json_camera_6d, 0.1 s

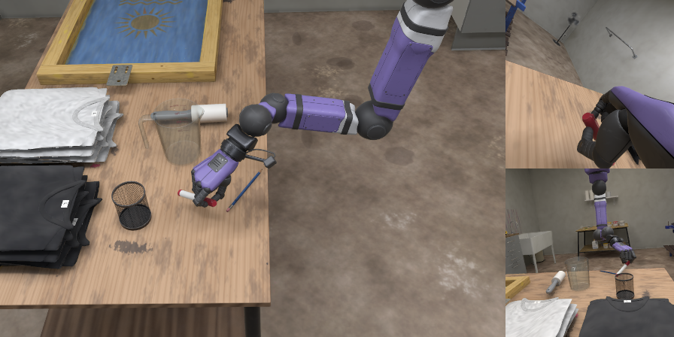R -109 88 1233, -24 75 61, -68 32 -66, 0, tips 18 33 104, 19 62 105, 7 32 74, -8 29 68, -17 31 59. Base. Camera 1879, -3 -70 -72
{"arm": {"position": [-0.109, 0.088, 1.233], "rotation": [0.694, 0.572, -0.438, -0.681, 0.322, -0.658], "gripper": 0.000, "thumb": [0.018, 0.033, 0.104], "index": [0.019, 0.062, 0.105], "middle": [0.007, 0.032, 0.074], "ring": [-0.008, 0.029, 0.068], "little": [-0.017, 0.031, 0.059]}, "base": [0.000, 0.000, 0.000]}

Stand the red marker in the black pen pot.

{"arm": {"position": [-0.124, 0.071, 1.222], "rotation": [0.613, 0.538, -0.579, -0.758, 0.194, -0.622], "gripper": 0.000, "thumb": [0.018, 0.036, 0.103], "index": [0.019, 0.057, 0.102], "middle": [0.007, 0.032, 0.075], "ring": [-0.008, 0.029, 0.066], "little": [-0.016, 0.030, 0.060]}, "base": [0.000, 0.000, 0.000]}
